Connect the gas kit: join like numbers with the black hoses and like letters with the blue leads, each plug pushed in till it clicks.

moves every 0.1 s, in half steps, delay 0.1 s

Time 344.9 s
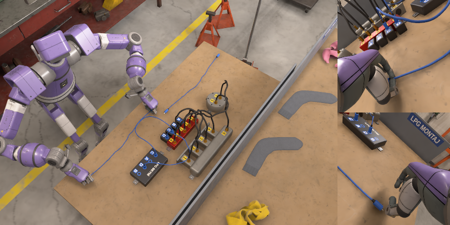C557 R385891402500600500590500456013t518526606i518565606m506544579r490540566e290849428 L463910516500600500418500557000t517461604i519446607m506455563r490458556e437853605

R498488494i500502502m500500497
Rm500500498
R500500500
hold
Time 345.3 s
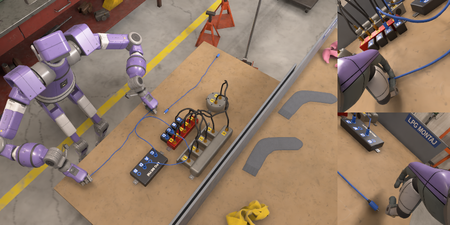C557 R384889401500600500590500456014t518526606i518567608m506544575r490540566e290847427 L463910516500600500418500557000t517461604i519446607m506455563r490458556e437853605

R500510506502504498500i500499500
R501530518506510494500t500506499i501494498m500500498r500500499
R501546526512514493500t500502501i500498500m500500499r500501500
R501554532514518491500t500505499i500495498r500500499
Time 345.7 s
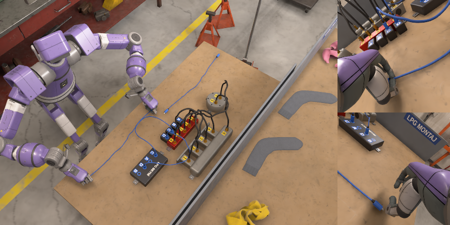C557 R385893404503600503587499452010t518529606i518564607m506544574r490540566e289848428 L463910516500600500418500557000t517461604i519446607m506455563r490458556e437853605

R501556530514518491500t501512495i502489495m500500497r500500498
R501554526512514493500t500500499i500499500m500500501r500500501
R499548516508510494500t500497501i499504502r500500501
R500540506t499493503m500500502
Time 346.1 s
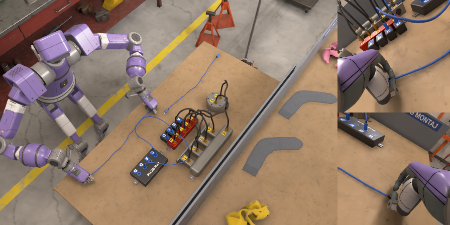C557 R385905410509599513581500442001t518535604i519558605m506544573r490540565e287853431 L463910516500600500418500557000t517461604i519446607m506455563r490458556e437853605

R500526502
R500516500
R500508500
hold
